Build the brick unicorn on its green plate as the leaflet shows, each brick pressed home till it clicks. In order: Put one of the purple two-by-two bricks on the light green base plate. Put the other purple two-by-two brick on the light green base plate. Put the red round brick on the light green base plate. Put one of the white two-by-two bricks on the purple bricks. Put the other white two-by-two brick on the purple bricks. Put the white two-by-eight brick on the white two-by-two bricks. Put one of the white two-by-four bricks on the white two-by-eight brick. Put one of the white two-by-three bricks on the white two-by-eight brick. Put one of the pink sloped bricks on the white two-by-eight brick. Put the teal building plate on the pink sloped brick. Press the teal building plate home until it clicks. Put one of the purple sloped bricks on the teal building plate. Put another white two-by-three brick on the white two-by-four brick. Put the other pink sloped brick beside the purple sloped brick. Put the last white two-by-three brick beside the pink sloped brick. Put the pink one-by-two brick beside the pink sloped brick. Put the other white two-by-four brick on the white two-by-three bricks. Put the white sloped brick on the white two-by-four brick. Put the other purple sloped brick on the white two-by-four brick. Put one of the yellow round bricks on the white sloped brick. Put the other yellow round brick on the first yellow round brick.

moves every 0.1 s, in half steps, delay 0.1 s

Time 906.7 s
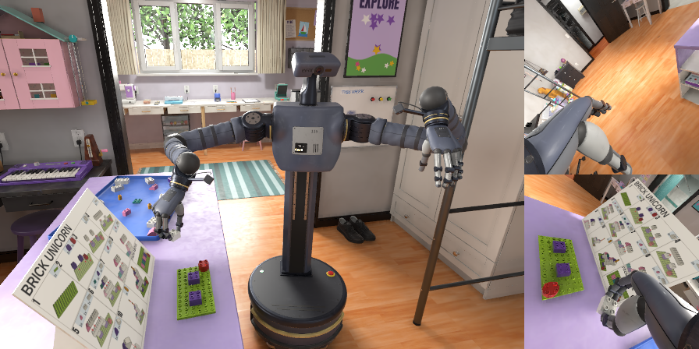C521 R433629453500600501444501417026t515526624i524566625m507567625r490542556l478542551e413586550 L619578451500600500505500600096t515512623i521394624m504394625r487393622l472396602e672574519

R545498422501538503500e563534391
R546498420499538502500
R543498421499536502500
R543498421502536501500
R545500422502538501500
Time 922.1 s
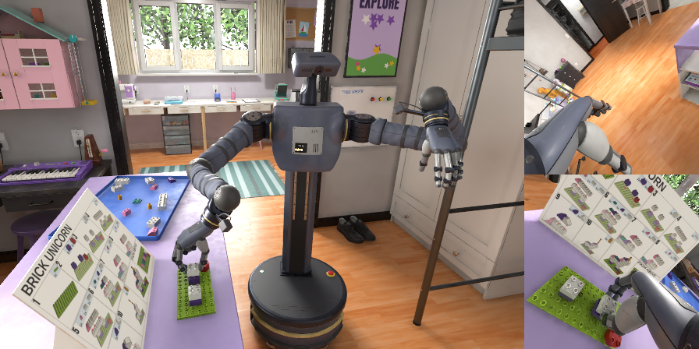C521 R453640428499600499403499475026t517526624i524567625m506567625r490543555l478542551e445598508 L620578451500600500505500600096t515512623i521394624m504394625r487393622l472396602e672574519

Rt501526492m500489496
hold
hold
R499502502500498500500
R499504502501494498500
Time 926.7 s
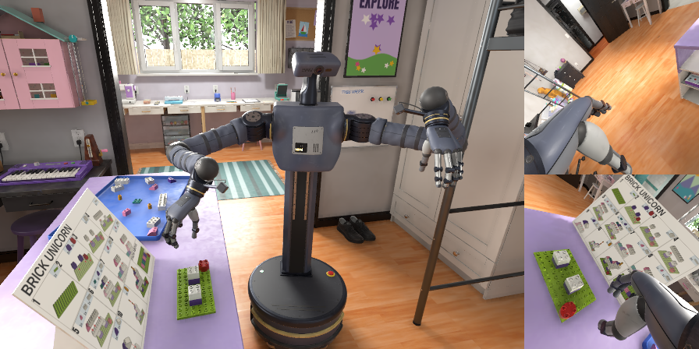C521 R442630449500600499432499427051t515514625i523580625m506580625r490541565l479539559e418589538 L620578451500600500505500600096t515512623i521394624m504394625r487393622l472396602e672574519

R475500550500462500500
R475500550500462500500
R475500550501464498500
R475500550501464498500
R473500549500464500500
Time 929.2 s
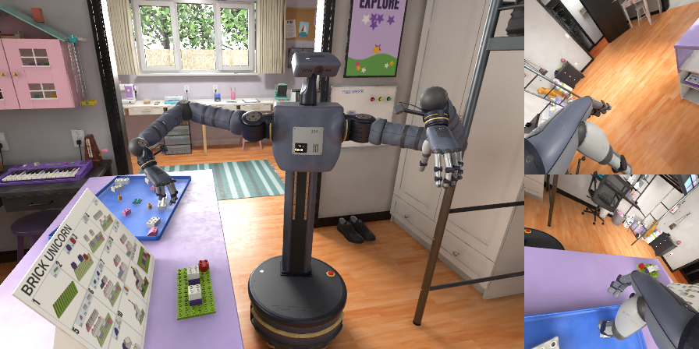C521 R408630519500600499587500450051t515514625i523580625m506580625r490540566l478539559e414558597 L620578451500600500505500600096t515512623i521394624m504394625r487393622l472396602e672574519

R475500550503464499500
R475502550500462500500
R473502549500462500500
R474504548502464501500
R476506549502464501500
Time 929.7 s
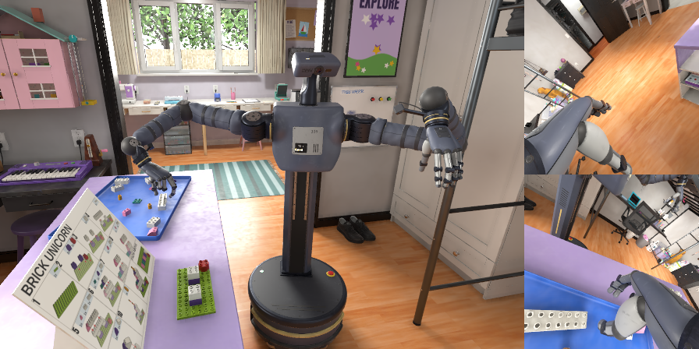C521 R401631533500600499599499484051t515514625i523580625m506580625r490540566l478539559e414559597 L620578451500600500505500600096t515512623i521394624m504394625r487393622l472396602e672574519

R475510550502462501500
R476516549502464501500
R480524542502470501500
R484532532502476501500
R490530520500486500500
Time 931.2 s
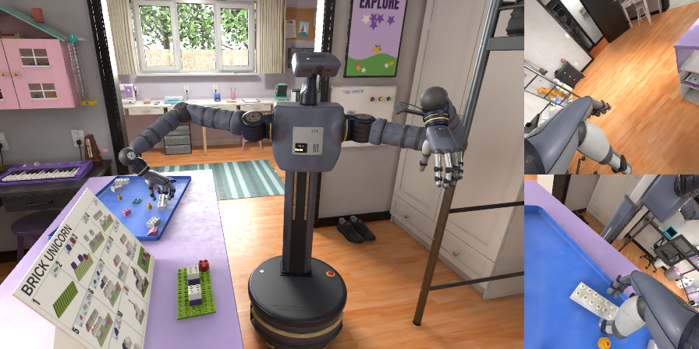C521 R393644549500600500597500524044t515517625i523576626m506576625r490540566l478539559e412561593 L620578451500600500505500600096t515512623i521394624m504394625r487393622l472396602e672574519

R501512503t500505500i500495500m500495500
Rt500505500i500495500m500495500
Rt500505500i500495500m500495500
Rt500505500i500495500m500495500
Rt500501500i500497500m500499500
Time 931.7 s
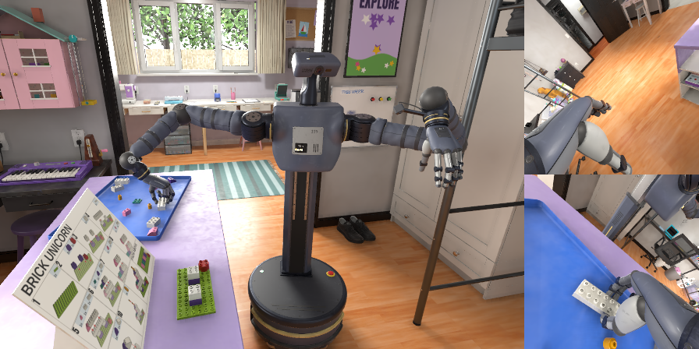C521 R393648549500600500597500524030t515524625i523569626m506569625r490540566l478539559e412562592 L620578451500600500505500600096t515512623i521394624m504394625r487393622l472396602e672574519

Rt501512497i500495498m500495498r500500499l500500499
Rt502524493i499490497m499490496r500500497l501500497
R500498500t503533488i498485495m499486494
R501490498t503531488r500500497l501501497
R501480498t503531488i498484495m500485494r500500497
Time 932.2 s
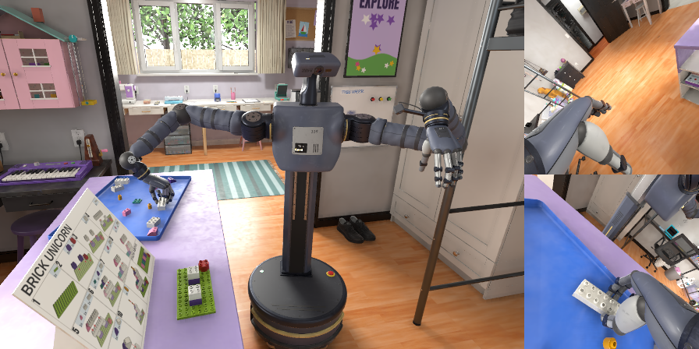C521 R393647549500600500597500524026t515526624i524567625m506567625r490540563l479539557e412561592 L619578451500600500505500600096t515512623i521394624m504394625r487393622l472396602e672574519

R500468500i498483495r500500497l500500498
R499460502r500500497l500500498
R500466500
R500478500r500501497l500501498
R500490500
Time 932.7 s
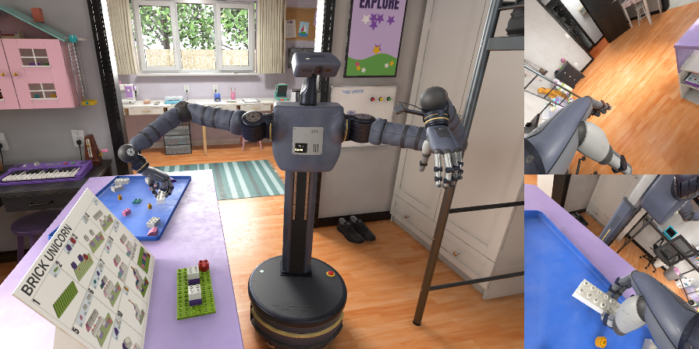C521 R393639549500600500597500524026t515527624i523567625m507567625r490540559l479540554e413559595 L620578451500600500505500600096t515512623i521394624m504394625r487393622l472396602e672574519

hold
Rr499501499l500501499
hold
R501498498500502500500
R508486488500506500500r500502499l500500499
R516472472500510500500
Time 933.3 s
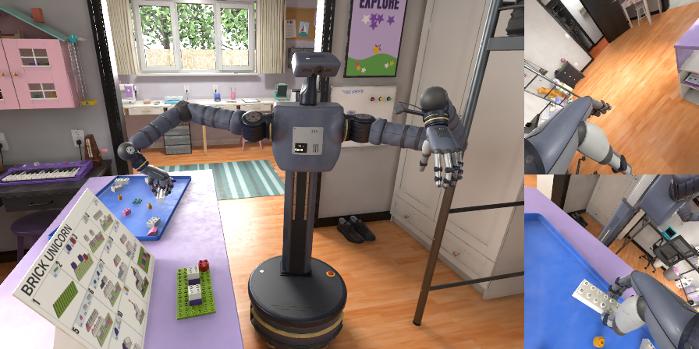C521 R393638549500600500597500523026t515527624i523567625m507567625r490541557l478542551e413559595 L620578451500600500505500600096t515512623i521394624m504394625r487393622l472396602e672574519

R527470446500518500500
R539474420500526500500
R545482408500532500500
R547486404500534500500
R548488403500534500500
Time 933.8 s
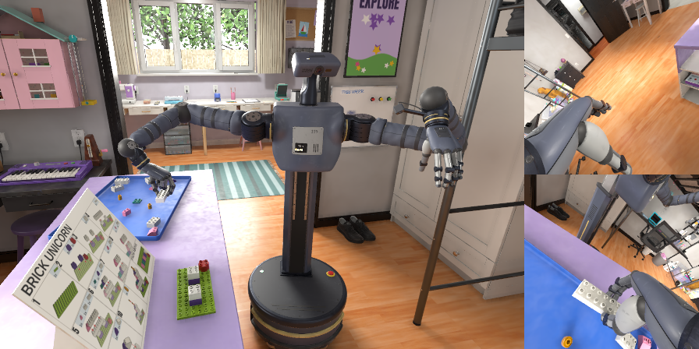C521 R401631532499600500600501503026t515527624i523567625m507567625r490543556l478542551e412561592 L620578451500600500505500600096t515512623i521394624m504394625r487393622l472396602e672574519

R547488404500534500500
R545488408498534499500
R543490411498536499500
R540492419499538502500
R537492427499538502500
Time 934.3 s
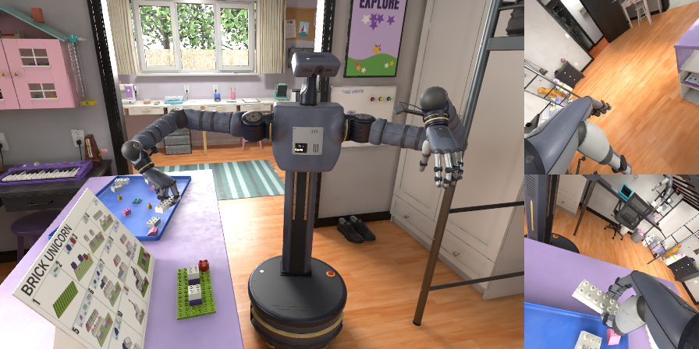C521 R414628506500600501596500470026t515527624i523567625m507567625r490543556l478542551e410565582 L620578451500600500505500600096t515512623i521394624m504394625r487393622l472396602e672574519

R533492433497538501500
R530494438497538501500
R529496440500536500500
R527496443500536500500
R527496446497538501500
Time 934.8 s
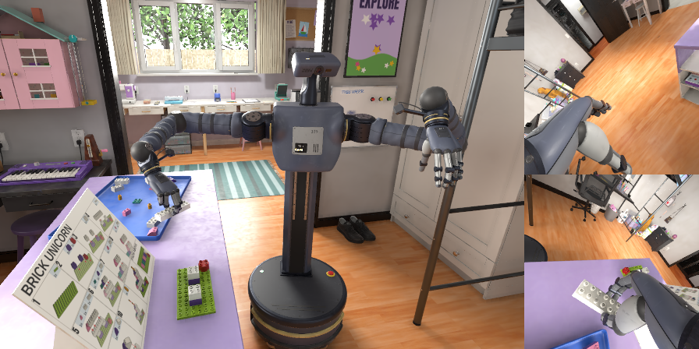C521 R423626487500600501579501439026t515527624i523567625m507567625r490543556l478542551e409568576 L620578451500600500505500600096t515512623i521394624m504394625r487393622l472396602e672574519

R525496450497538501500
R524496451499538502500
R523496453500538500500
R523496453500538500500
R522496455499538502500
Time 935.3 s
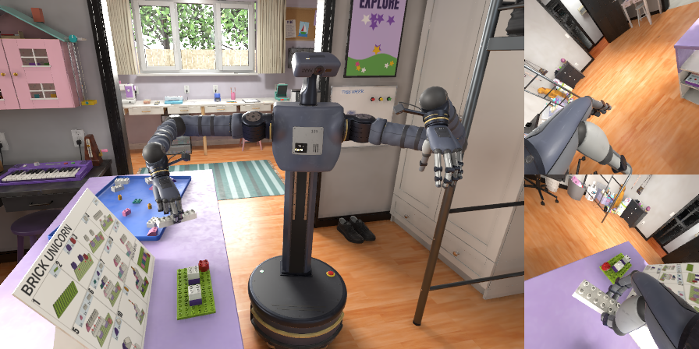C521 R429625474499600501555501416026t515527624i523567625m507567625r490543556l478542551e409571570 L620578451500600500505500600096t515512623i521394624m504394625r487393622l472396602e672574519

R522496457499538502500
R521496459498538499500
R520498461498538499500
R520498461500538500500e505508458
R519498462500536500500
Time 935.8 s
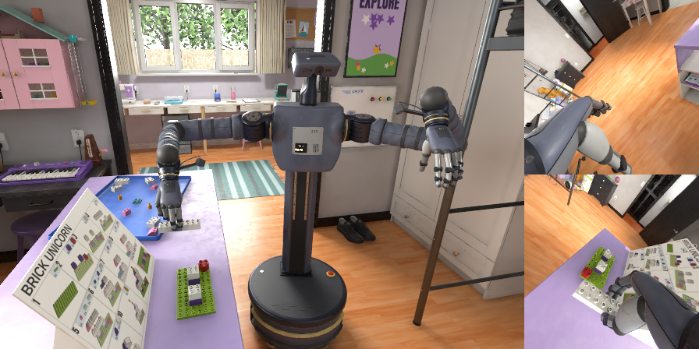C521 R435624461500600501521501402026t515527624i523567625m507567625r490543556l478542551e410575561 L620578451500600500505500600096t515512623i521394624m504394625r487393622l472396602e672574519

R519496462499536502500
R518498464499538502500
R518498464500538500500
R518498464500538500500
R518498464499538502500t504530489m498484494
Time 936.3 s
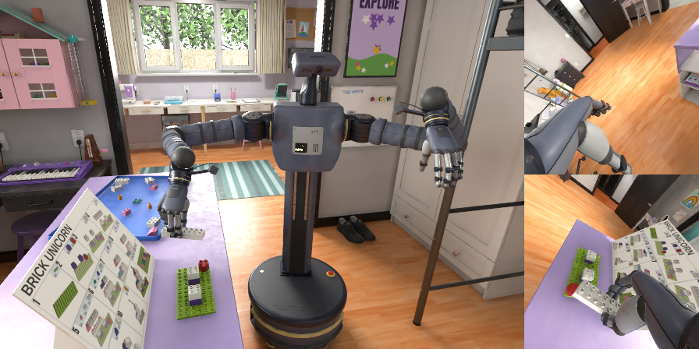C521 R440624450500600501482501402026t515527624i523567625m507567625r490543556l478542551e413578548 L620578451500600500505500600096t515512623i521394624m504394625r487393622l472396602e672574519

R518498464499538502500
R518498464500538500500
R518498464502536501500
R518498464502536501500e534504439
R518500464500538500500e538504441
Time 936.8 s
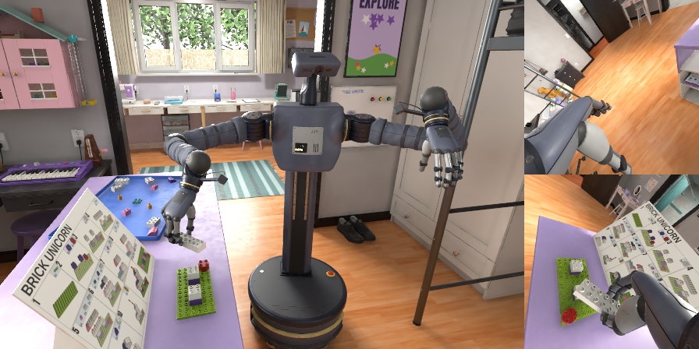C521 R445623440500600501448501414025t516527624i523567625m505567625r490543556l478542551e420582532 L620578451500600500505500600096t515512623i521394624m504394625r487393622l472396602e672574519

R518498464499538502500e541506443
R520500465499536502500e544502443
R518502464499536502500
R518502464500538500500
R518504464502538501500t502531489
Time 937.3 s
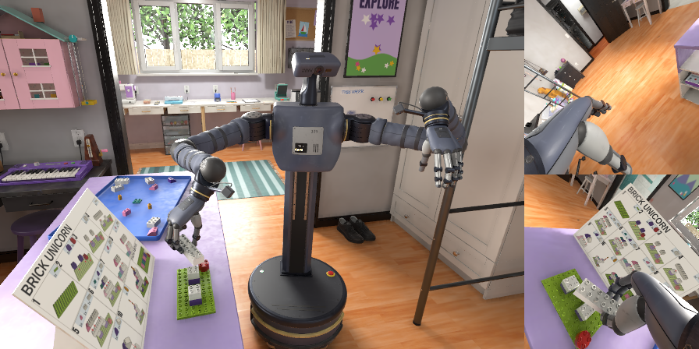C521 R450623431500600501424500435025t516527624i523567625m505567625r490543556l478542551e431583516 L620578451500600500505500600096t515512623i521394624m504394625r487393622l472396602e672574519

R518508464501536503500
R517514466499536502500
R515526469499532502500
R512536474499526502500
R506538487500514500500
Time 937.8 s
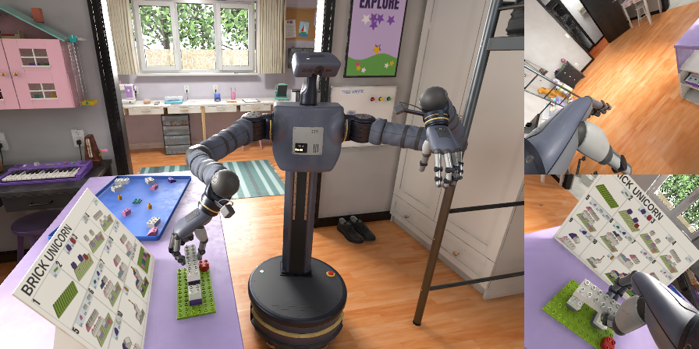C521 R455627420499600501405500469026t516526625i523567625m505567625r490543556l478542551e448584502 L620578451500600500505500600096t515512623i521394624m504394625r487393622l472396602e672574519

R502532497
R500520500t501531488m501486494
R499512502
hold
R500504500
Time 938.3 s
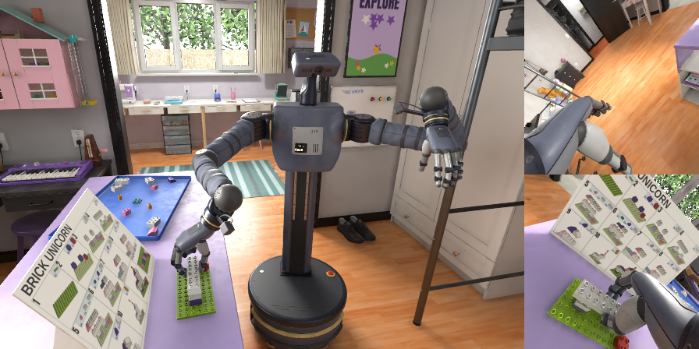C521 R455635418499600501403500475026t514526624i523567625m507567625r490543556l478542551e452587500 L619578451500600500505500600096t515512623i521394624m504394625r487393622l472396602e672574519

hold
hold
hold
R500502500498502499500
R500504500498504499500t504531489m498484494
R500506500500504500500
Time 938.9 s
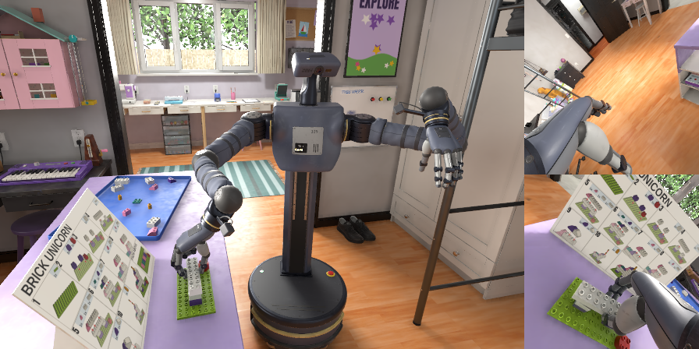C521 R455635418500600501403500475025t514526624i523567625m507567625r490543556l478542551e452588500 L620578451500600500505500600096t515512623i521394624m504394625r487393622l472396602e672574519

hold
R503504499
hold
hold
R498502499
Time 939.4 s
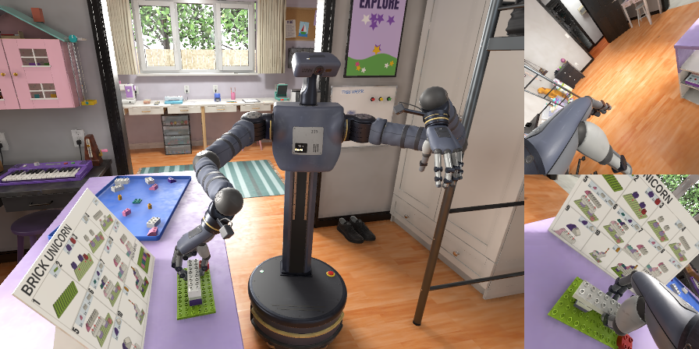C521 R456637418500600501403500477026t514526624i523567625m505567625r490543556l478542551e453588500 L620578451500600500505500600096t515512623i521394624m504394625r487393622l472396602e672574519

R497502501
R496502502
R499502502t505531488
R502504501
hold
R501506498
R501516498
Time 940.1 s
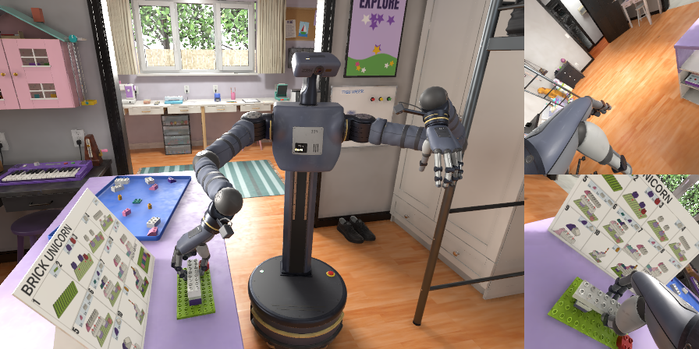C521 R455637418500600501403500477025t514526624i523567625m505567625r490543556l478542551e453588500 L620578451500600500505500600096t515512623i521394624m504394625r487393622l472396602e672574519

R500526500
R500532500
R501536498
R501536498
R501528498e502502501
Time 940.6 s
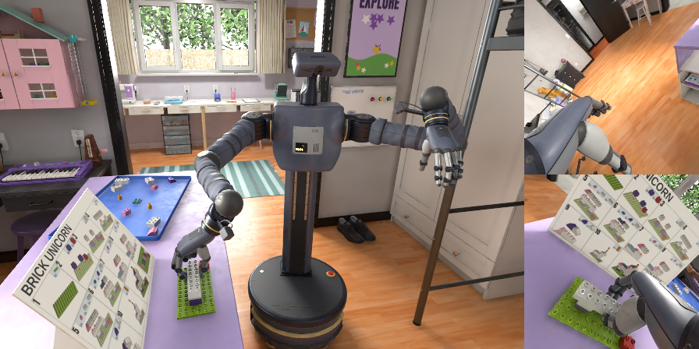C521 R455638418499600499403499477025t513526624i523566625m505567625r490543556l478542551e453589500 L620578452500600500505500600096t515512623i521394624m504394625r487393622l472396602e672574519

R501516498
R501502498
R501500498
hold
hold
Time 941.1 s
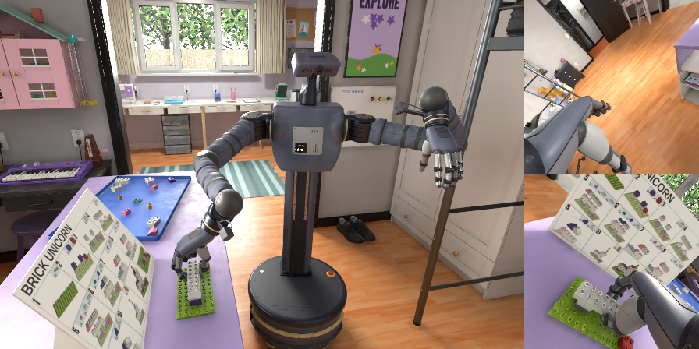C521 R455638418500600501403500477026t514526624i523567625m505567625r490543556l478542551e453588500 L620578451500600500505500600096t515512623i521394624m504394625r487393622l472396602e672574519

R501502503
R499502502
hold
Rt502524493i499488497m500489496
R500500500t501508498i500496499m500496499
Rt500499500i500501500m500501500
R500500500t500498500i500502500m500502500
R500498500t500498500i500503500m500503500
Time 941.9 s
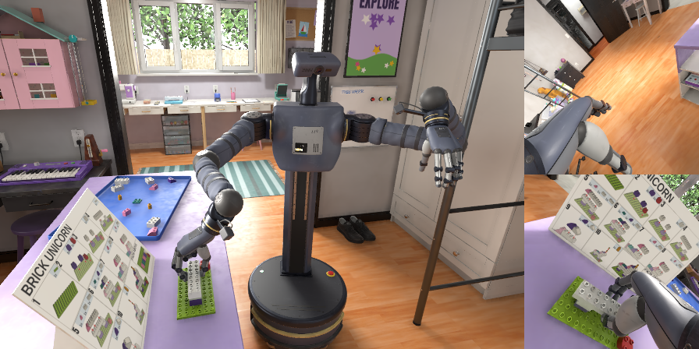C521 R456638418500600501403500477028t514524624i523567625m506568625r490543556l478542551e453588500 L620578451500600500505500600096t515512623i521394624m504394625r487393622l472396602e672574519

R500496500t500497500i500504500m500504500
R500492500t500489500i500511500m500511500r500498504l500498504
R499476502t501491500i500509500m500509500r500499504l500499503
R497458505r500498507l501498506
R482446524500506500500l501500503
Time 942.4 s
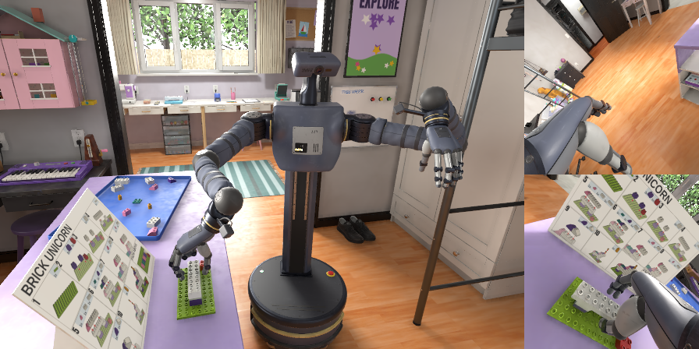C521 R455635418500600501403500477048t515515624i523578625m506578625r490541559l478540553e453587500 L620578451500600500505500600096t515512623i521394624m504394625r487393622l472396602e672574519

R464446548500512500500m501500500r500499505l500500503
R450460570500514500500r500500502l500500502
R441478581500518500500t500501500r500500502l501499503e428494554
R439490584500518500500l501500501
R441492586501518498500l500500501
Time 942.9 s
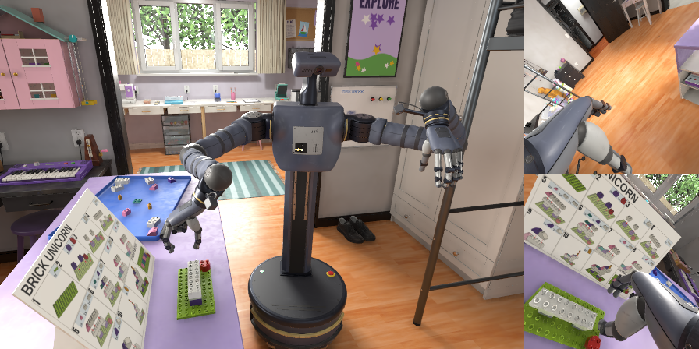C521 R446623432500600500401500488051t515513624i523579625m507579625r490540565l478539559e438584509 L619578451500600500505500600096t515512623i521394624m504394625r487393622l472396602e672574519

R441496586503520499500
R437496583502520501500e445484564
R433498583500520500500e444476573
R429498581501520498500e452480571
R427500574503520499500
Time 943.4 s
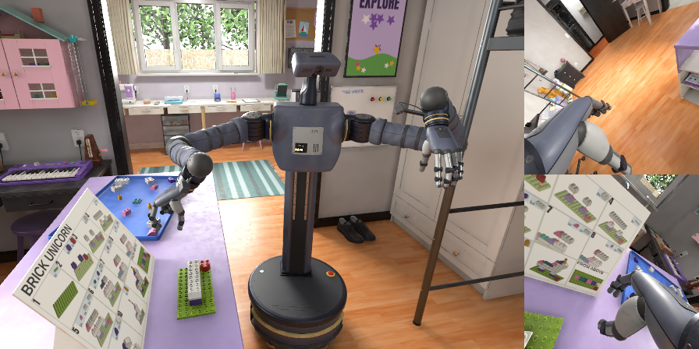C521 R429622456499600499400499506050t515514624i523579625m507579625r490540566l478539560e422581528 L620578451500600500505500600096t515512623i521394624m504394625r487393622l472396602e672574519

R423502569503520499500
R420504565500520500500
R416506560500518500500
R412508556500518500500
R411508550500520500500
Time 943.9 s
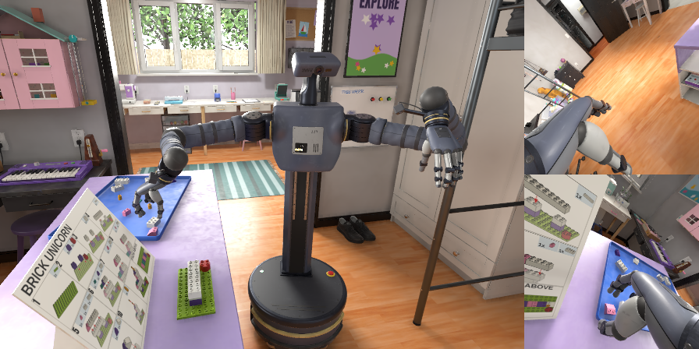C521 R407623475500600500403500524050t515514624i523579625m507579625r490540566l478539560e413578547 L620578451500600500505500600096t515512623i521394624m504394625r487393622l472396602e672574519

R407510545500520500500
R406512540500518500500
R404514536502518501500
R403514533502518501500
R404516531499518502500
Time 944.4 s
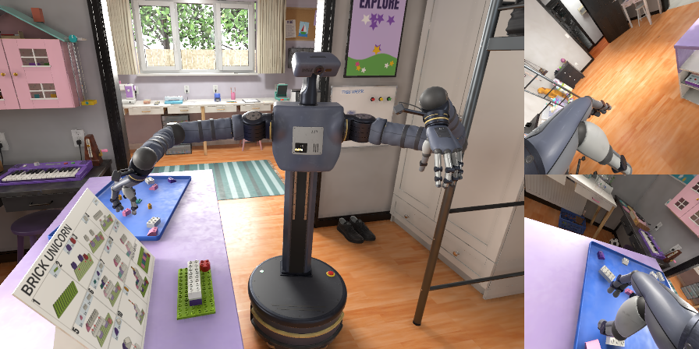C521 R381626487500600500409500542050t515514624i523579625m507579625r490540566l478539560e410576557 L620578451500600500505500600096t515512623i521394624m504394625r487393622l472396602e672574519

R404518531499518502500
R405524530499518502500
R412530527499518502500
R432538521499514502500
R456542513501508503500
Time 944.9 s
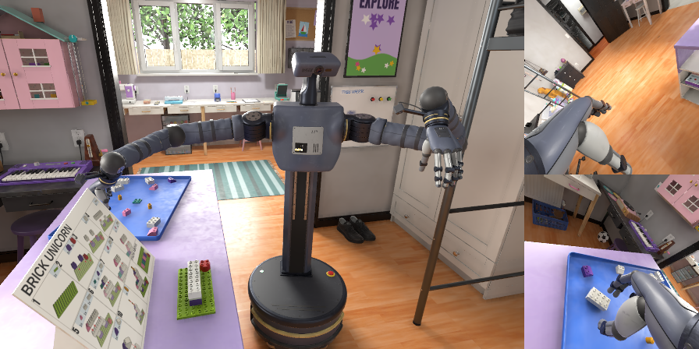C521 R355632496501600500418501557050t515514624i523579625m507579625r490540566l478539560e411578554 L620578451500600500505500600096t515512623i521394624m504394625r487393622l472396602e672574519

R478536505
R494526501
R500516500500500500500
R500510500
hold
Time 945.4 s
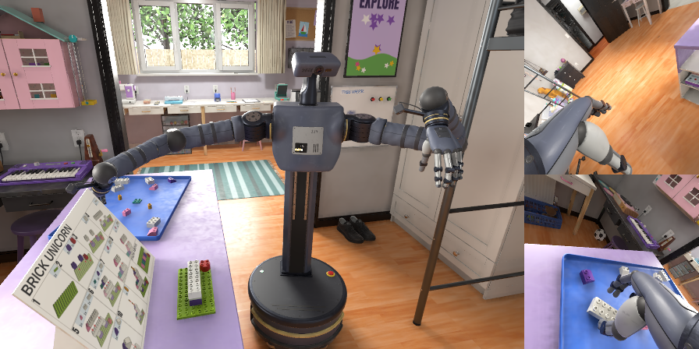C521 R348640498500600500420500560050t515514624i523579625m507579625r490540566l478539560e412581551 L620578451500600500505500600096t515512623i521394624m504394625r487393622l472396602e672574519

hold
hold
R503516499t500505500i500495500m500495500
R503532499
R501532498t500505500i500495500m500495500
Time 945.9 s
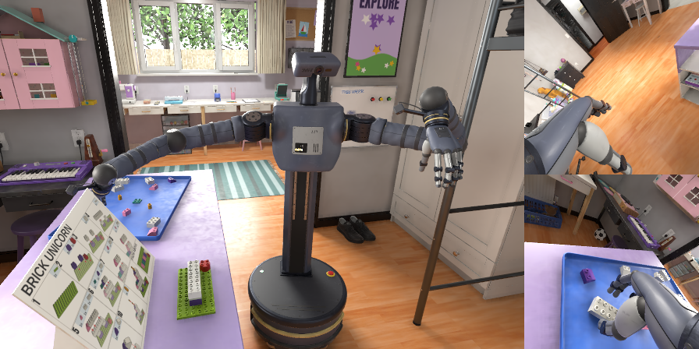C521 R348642498500600500420500560048t515515624i523578625m507578625r490540566l478539560e412582550 L620578451500600500505500600096t515512623i521394624m504394625r487393622l472396602e672574519

R500522500t500504500i500495500m500495500
R500510500t500504500i500495500m500495500
Rt500504500i500495500m500495500
Rt500504500i500495500m500495500
R500500500t499504500i500495500m500495500
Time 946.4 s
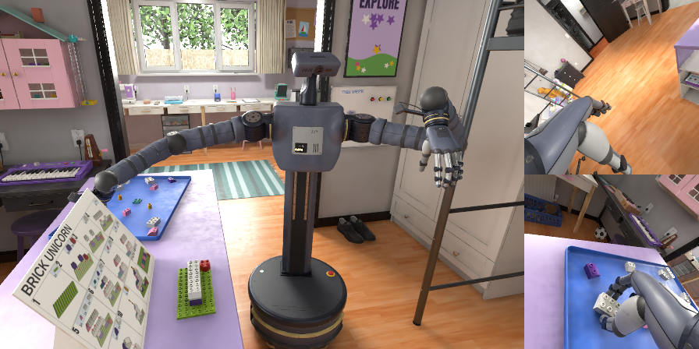C521 R349648498500600500420500560032t516522624i523570625m507569625r490540566l478539560e413584549 L620578451500600500505500600096t515512623i521394624m504394625r487393622l472396602e672574519

Rt499500500i500494500m500497500
Rt500507499i500497499m500497499
Rt502520495i499493498m499492497r500500497l501500498
R500498500t503531489i498488495m499487494
R500492500t503531489i498486495m499486494r500500497l501500497
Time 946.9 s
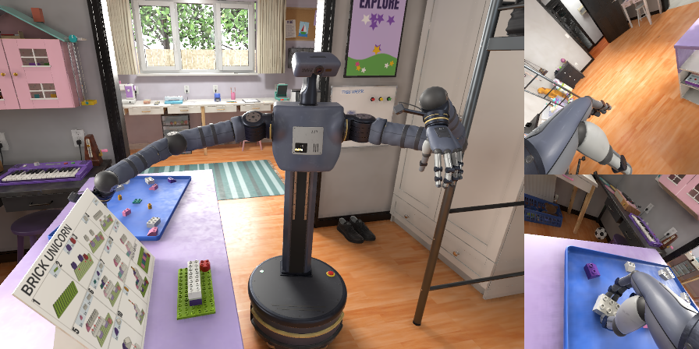C521 R349648498500600500420500560027t515524625i524566626m507566626r490540565l479539559e413584549 L620578451500600500505500600096t515512623i521394624m504394625r487393622l472396602e672574519

R500482500t503531489i498483495m499484494r500500497
R500466500m499484493r500500497l501500498
R500458500r500500497l500500498
R502466501r500500497l500500498
R500478500
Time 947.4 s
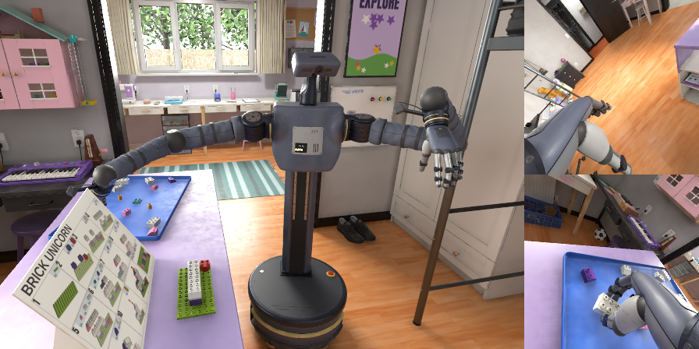C521 R348641498500600500420500560026t515525624i523566626m506566625r490540561l479539555e412581550 L620578451500600500505500600096t515512623i521394624m504394625r487393622l472396602e672574519

R500490500r500501497l500501498
hold
hold
R500478500r499501499l500501499
R504452498e497480505
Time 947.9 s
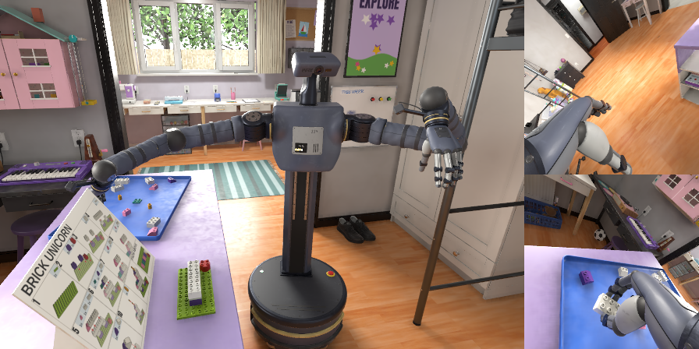C521 R349638498500600500420500560026t515525624i523566626m506566625r490541557l479540552e412581551 L619578451500600500505500600096t515512623i521394624m504394625r487393622l472396602e672574519

R512426493500498500500
R524412485500494500500m500485494r500502499l500501499
R544418471500488500500
R563436457500484500500
R579464446500482500500
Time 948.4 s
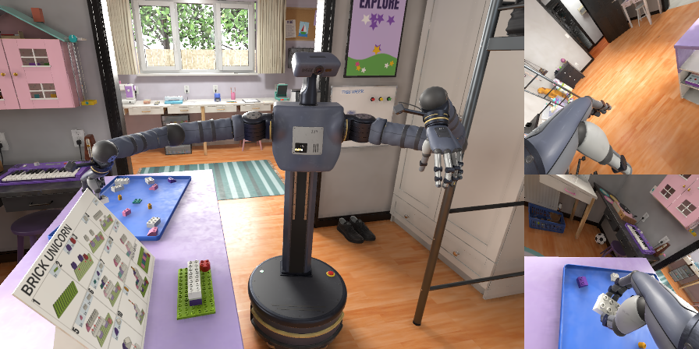C521 R354619494500600500417500556026t515525624i524566626m506566625r490543556l478542551e411575553 L620578451500600500505500600096t515512623i521394624m504394625r487393622l472396602e672574519

R587486442500480500500
R588500440501478498500
R588504440501478498500
R589504438498478499500e509504470
R589504438498478499500e512502467
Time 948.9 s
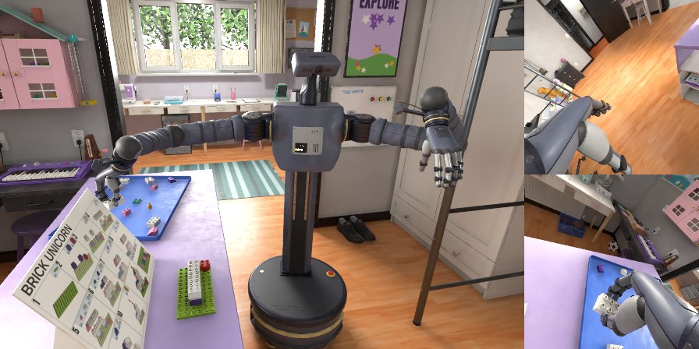C521 R377614478499600500408499539026t515525624i524566626m507566625r490543556l478542551e413576548 L620578451500600500505500600096t515512623i521394624m504394625r487393622l472396602e672574519

R591504439500478500500
R591504439500478500500
R588504440501478498500
R588504440501478498500
R588504440500478500500
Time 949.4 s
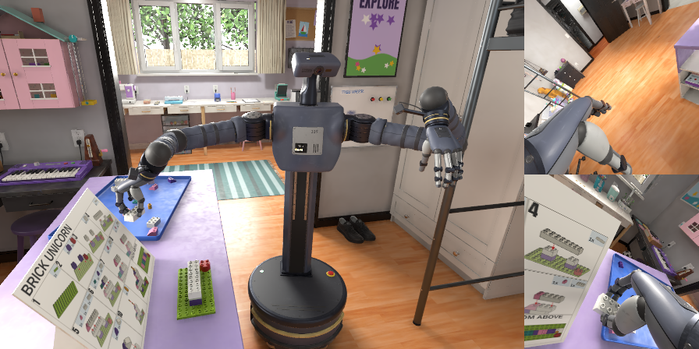C521 R402615461500600500402500518026t515525624i524566626m507566625r490543556l478542551e417578536 L620578451500600500505500600096t515512623i521394624m504394625r487393622l472396602e672574519

R590504441498478499500
R590504441498478499500e535504449
R588504440500478500500e540498445
R588504440500478500500
R590504441500478500500
